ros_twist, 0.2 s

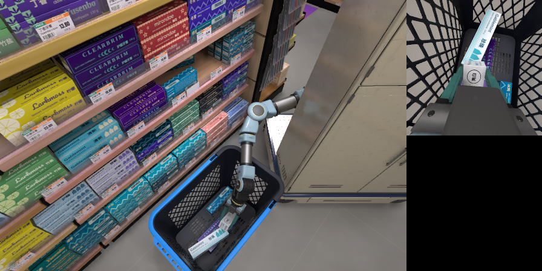R 692 443 178, 33 44 -84, 79 -61 -1, 49. Camera 792 799 1402, 1 -59 -81, -100 0 -1

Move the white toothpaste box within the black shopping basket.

twist: {linear: {x: 0.000, y: 0.000, z: 0.000}, angular: {x: 0.00, y: 0.00, z: 0.00}}
gripper: {position: 0.063}
